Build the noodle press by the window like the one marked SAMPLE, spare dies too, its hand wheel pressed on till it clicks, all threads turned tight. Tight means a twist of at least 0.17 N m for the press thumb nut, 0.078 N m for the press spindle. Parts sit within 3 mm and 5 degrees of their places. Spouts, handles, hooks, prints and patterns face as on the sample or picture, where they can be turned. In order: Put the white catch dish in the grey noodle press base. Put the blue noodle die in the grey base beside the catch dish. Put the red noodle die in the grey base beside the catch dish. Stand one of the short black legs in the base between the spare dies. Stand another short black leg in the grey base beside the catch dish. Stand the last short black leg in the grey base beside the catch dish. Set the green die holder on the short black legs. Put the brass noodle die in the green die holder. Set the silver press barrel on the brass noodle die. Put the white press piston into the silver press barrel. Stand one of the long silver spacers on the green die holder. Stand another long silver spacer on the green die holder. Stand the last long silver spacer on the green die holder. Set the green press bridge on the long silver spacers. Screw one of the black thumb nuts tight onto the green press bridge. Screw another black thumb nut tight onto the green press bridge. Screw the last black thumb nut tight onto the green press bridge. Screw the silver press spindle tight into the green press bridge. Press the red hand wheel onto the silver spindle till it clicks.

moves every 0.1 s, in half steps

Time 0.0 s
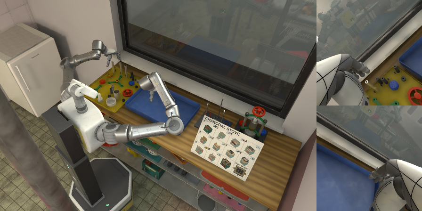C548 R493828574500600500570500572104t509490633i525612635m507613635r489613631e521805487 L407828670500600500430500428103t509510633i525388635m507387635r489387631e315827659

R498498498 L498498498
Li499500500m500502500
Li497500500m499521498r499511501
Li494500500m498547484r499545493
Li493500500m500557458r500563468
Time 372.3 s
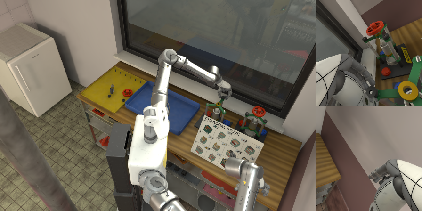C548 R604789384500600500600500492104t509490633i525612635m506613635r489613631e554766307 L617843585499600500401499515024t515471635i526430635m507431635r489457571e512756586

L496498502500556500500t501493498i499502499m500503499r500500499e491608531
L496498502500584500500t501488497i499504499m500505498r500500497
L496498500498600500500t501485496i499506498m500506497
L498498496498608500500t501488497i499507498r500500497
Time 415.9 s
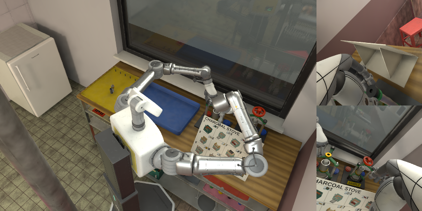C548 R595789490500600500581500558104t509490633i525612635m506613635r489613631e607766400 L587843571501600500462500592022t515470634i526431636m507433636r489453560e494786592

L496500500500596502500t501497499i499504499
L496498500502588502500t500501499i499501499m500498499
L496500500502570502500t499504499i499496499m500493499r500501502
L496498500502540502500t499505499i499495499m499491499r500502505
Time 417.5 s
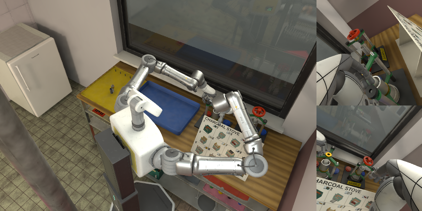C548 R595789490500600500581500558104t509490633i525612635m506613635r489613631e607766400 L587843571499600500401498517032t515473634i526425636m507426635r489456571e478780600

L498496500500396496500
L498496498502396496500
L501496494502396498500
L501496494500396498500t500499500i500502500
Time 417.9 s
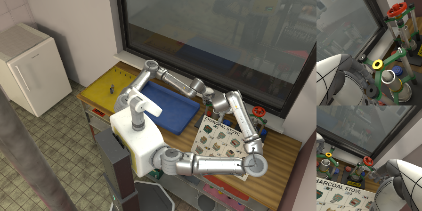C548 R595789490500600500581500558104t509490633i525612635m506613635r489613631e607766400 L587843572499600499417499445032t515473634i526425636m507426635r489456571e484788597

L500496496502410498500t501496500i500505500m500504500e570512463
L498498498502432500500t501495500i500506500m500505500
L498496500502474500500t501495500m500505500
L498496500502518500500t500498500i499501500m500500499
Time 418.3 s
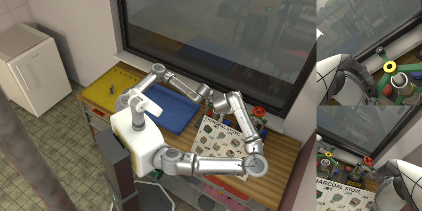C548 R595789490500600500581500558104t509490633i525612635m506613635r489613631e607766400 L587843571500600499450500413023t515470634i526431636m507430635r489456571e494790592

L496496502502558500500t500494498i499503499m500501499r500500498
L496498502500586500500t501488496i499505498m500503498r500500497e440486532
L498498502500600498500t501487496i499506498m500505499r500500497
L498496502498604498500t501487496i499507498m500506498r500500497
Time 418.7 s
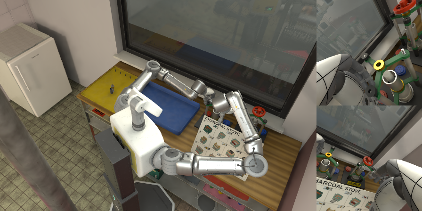C548 R595789490500600500581500558104t509490633i525612635m506613635r489613631e607766399 L587843571499600501412499452021t515468634i525432635m507431634r489456568e484788597

L498496502498602498500t501487497m500505499r500500497
L500496502498600498500t501487497r500500497
L500496502498596498500t501487497r500499497
L500496504498592500500t501487496r500499497
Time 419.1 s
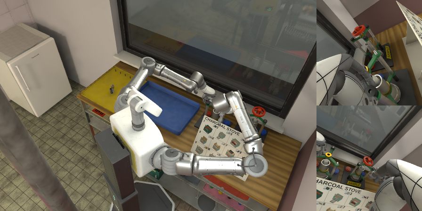C548 R595789490500600500581500558104t509490633i525612635m506613635r489613631e607766400 L587843571499600501403499522020t515468634i525432635m507431635r489456565e478782600

L500496504500592500500t501487496r500499497
L500496502500598500500t501487497r500499497
L502496500498602500500t500488497
L502496500498604500500t500488497r500499498
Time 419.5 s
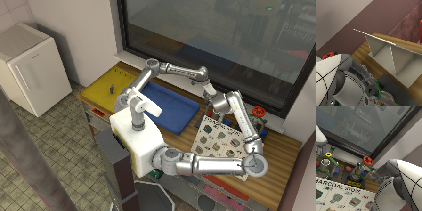C548 R595789490500600500581500558104t509490633i525612635m506613635r489613631e607766400 L587843571500600501440499580020t516468634i526431635m507431635r489454561e487785596

L500496498498606500500t500488497r500499499
L500496498500604500500t500488497i499508498e617504422
L500496496500596502500t500493498i499505498m500504498
L498496496502576502500t500499500i500501500m500501500
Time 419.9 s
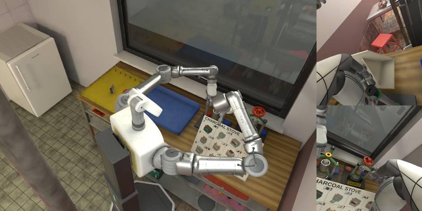C548 R595789490500600500581500558104t509490633i525612635m506613635r489613631e607765400 L587843572501600500509500600020t516467634i526431635m507431635r489454560e508788583

L498496496502554502500t500501500i499500500m500499500r500501500
Li500499500
L496496498502508500500t500501500i500499500m500499500
Li500499500m500499500
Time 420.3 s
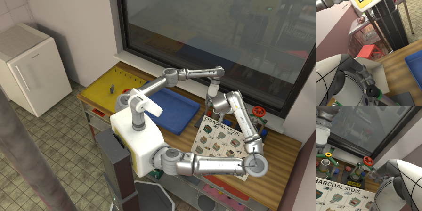C548 R595789490500600500581500558104t509490633i525612635m506613635r489613631e607765400 L588843571500600500533500595024t515470634i526429636m507430635r489454560e515787576

Lt500503500i500497500m500497500
hold
Lr500500501
Li500499500m500499500r500501506
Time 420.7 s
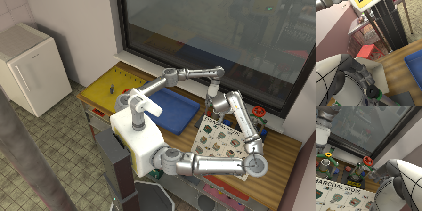C548 R595789490500600500581500558104t509490633i525612635m506613635r489613631e607765399 L588843571500600500533500594029t515472634i526426636m507427635r489454560e515787576

L494500499r500503507
Lm500499500r500502507
Lr500500505
Lr500499504
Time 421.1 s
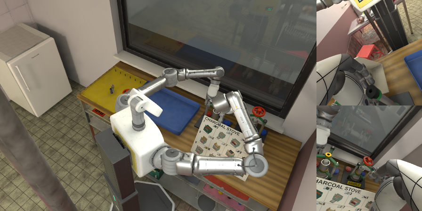C548 R595789490500600500581500558104t509490633i525612635m506613635r489613631e607765399 L587843571500600500533500595030t515473634i526426636m507426635r489457569e515787576

hold
L494498497500484500500r500500501
L494498499500462500500e473500529
L496498502500434500500
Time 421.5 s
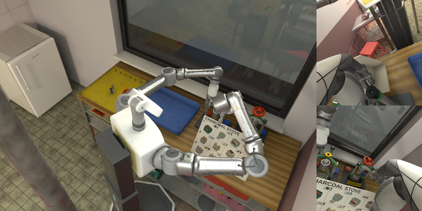C548 R595789490500600500581500558104t509490633i525612635m506613635r489613631e607766400 L587843571500600501521499598030t515473634i526426636m507426635r489456571e511787579

L496496502500410498500
L494496499498398498500e400500571
L494496499498396498500
L494498499498398498500
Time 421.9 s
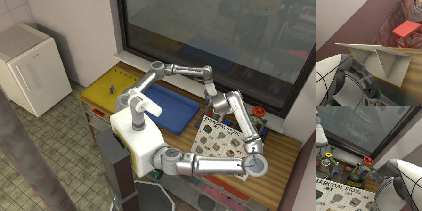C548 R595789490500600500581500558104t509490633i525612635m506613635r489613631e607766399 L587843571499600501454498589030t515473634i526426636m507426635r489456571e492786594

L496498498498400496500e428466536
L498498498498404496500
L496498496498410496500e460482516
L497500494498412496500e475530511
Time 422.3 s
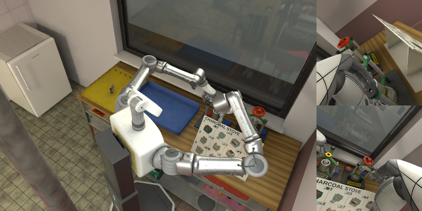C548 R595789490500600500581500558104t509490633i525612635m506613635r489613631e607765399 L587843572499600501407498538030t515473634i526426636m507426635r489456571e479779599

L497498494500408496500
L498500498500402498500
L500496498500398498500
L498498496500396498500e555524478
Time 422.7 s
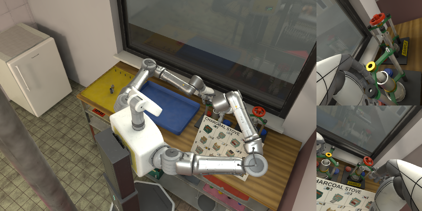C548 R595789491500600500581500558104t509490633i525612635m506613635r489613631e607765400 L586843571499600499405499470030t515473634i526426636m507426635r489456571e480787599

L498498496502396498500
L498498496502402500500t500498500i500503500m500502500
L498498496502420500500t501495500i500506500m500505500
L498498496504450500500
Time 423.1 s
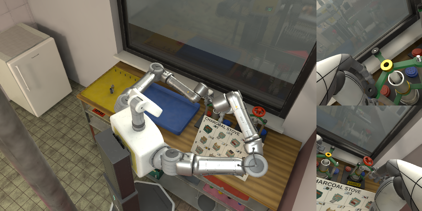C548 R595789490500600500581500558104t509490633i525612635m506613635r489613631e607766400 L586843571501600499445499417026t515471634i526428636m507427635r489456571e492791593

L498496500504498500500t500499500i500502499m499500500
L496498500502540500500t500498499i499503499m499501499e474488515
L494498499500574500500t500492497i499505498m500504498r500500497
L496496500500594500500t501488497i499507498m500506498
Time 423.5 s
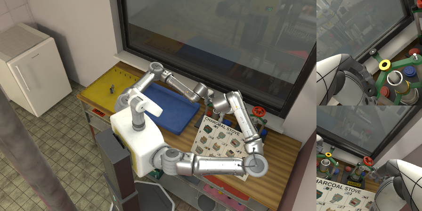C548 R595789490500600500581500558104t509490633i525612635m506613635r489613631e607765400 L587843571500600500429500429021t516467633i526429635m506429635r489456570e488789595

L498498500500604500500t500489497i499508498r500500497
L498498500500604500500t500490497r500500497e451478521
L498496498498602500500t500489497i499508498m500506498r500500497
L498496498498600498500t500489497r500500497
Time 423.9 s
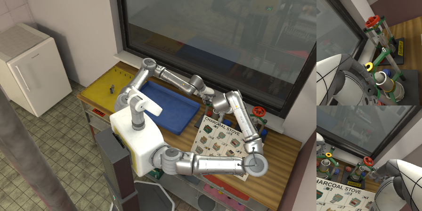C548 R595789491500600500581500558104t509490633i525612635m506613635r489613631e607765399 L586843571499600501400499496020t516466633i526431635m506429635r489456566e478784600

L500498498498596498500t500489497r500499497
L500496498500592500500t500489497r500499497
L500496498500592500500t500489497r500499497
L500496496498596500500t501488497r500499498
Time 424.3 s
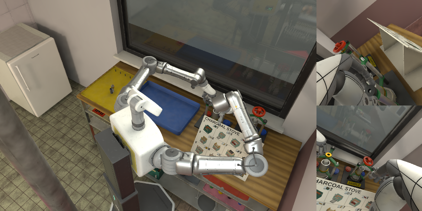C548 R595789490500600500581500558104t509490633i525612635m506613635r489613631e607765399 L587844571500600501420499560020t516467634i526431635m506430634r489455562e482781598

L501496494498600500500t501488497i499506499m500504499r500499498
L499496494500602502500t501487497r500499499
L499496494500604502500t501487497r500499499
L499498492502606502500t501488497
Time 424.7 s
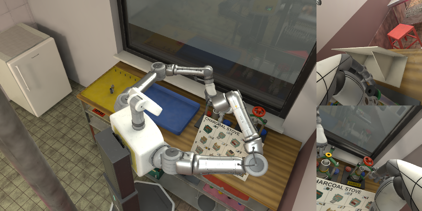C548 R595789491500600500581500558104t509490633i525612635m506613635r489613631e607765400 L587843571501600500480500598020t516468634i526432636m507431635r489454560e499788589

L497498492502590502500t500495498i499502499m500502499
L497496492502568502500t500500499i500499500m500499500r500501500
L497496494502526502500
L496498496502482502500t500499500i500498500m500498500e498498504
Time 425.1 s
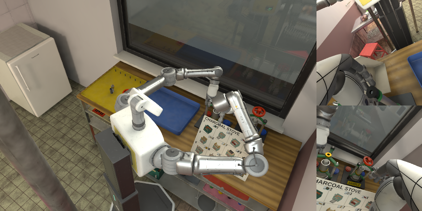C548 R595789490500600500581500558104t509490633i525612635m506613635r489613631e607765399 L587843570501600499527500596024t515472634i526431635m507431635r489454560e512788578

L494500499502442502500t500498500i500498500m500498500
L494498501502414502500t500499500i500497500m500497500e423500562
L492498503500400500500t500499499i500497500m500497500
L492498501498396498500e403490562
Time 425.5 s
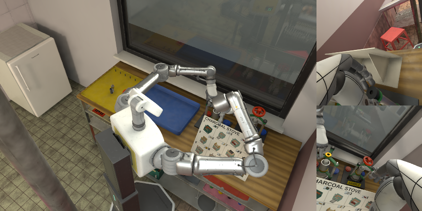C548 R595789490500600500581500558104t509490633i525612635m506613635r489613631e607766399 L587843571500600501473499596029t515473634i526428635m507427635r489454560e497787590

L492498499498396498500e410474550
L494498499500398498500e428464536
L496500500500404498500
L498496498498410498500i500498500r500501505
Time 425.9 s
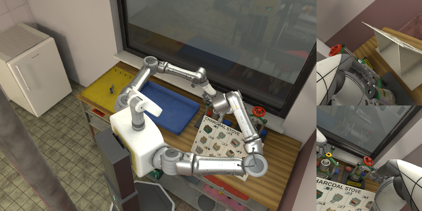C548 R595789490500600500581500558104t509490633i525612635m506613635r489613631e607765399 L587843571499600501416499554029t515472633i526427635m507427635r489454560e481779599

L496500496498412498500t500501501m500499501r500501506e475526511
L496498496500408498500r500501506
L496498500500402496500r500501506
L498498500502398496500r500501505
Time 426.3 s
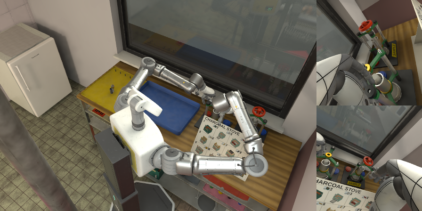C548 R595789490500600500581500558104t509490633i525612635m506613635r489613631e607765399 L586843571499600500400499499031t515473634i526425635m507426635r489456567e478785600

L500498498502396498500e555526478
L500498496502396498500
L500496498502400498500t500497500i500502500m500502500r500500501
L500494500502416500500t501494500i500505500m500505500
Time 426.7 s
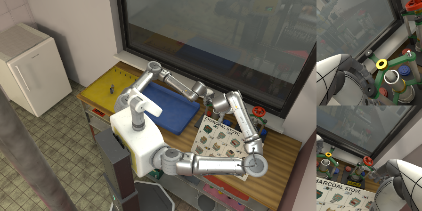C548 R595789490500600500581500558104t509490633i525612635m506613635r489613631e607766400 L586844570501600499433499426030t515473634i526426635m507426636r489457571e489790595

L498496500504446500500m500505500
L496496500504492500500t500499500i500502500m500501500e515498492
L496496500502534500500t500497499m500502499r500500499
L496496502502570500500t500492498i499504499m500505498r500500497
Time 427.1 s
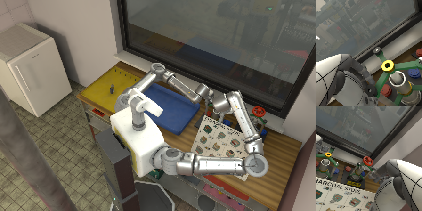C548 R595789490500600500581500558104t509490633i525612635m506613635r489613631e607765400 L587843570500600500441500419023t515468634i526429636m507428636r489457571e492790593

L496498500500592500500t501487496i499506498m500507497r500500497e434488533
L498498500500602498500t501489496r500500497
L498496500498604498500t501488496i499507498m500508497r500500497
Re502504504 L498496498498602498500t500489497r500500497e464468514
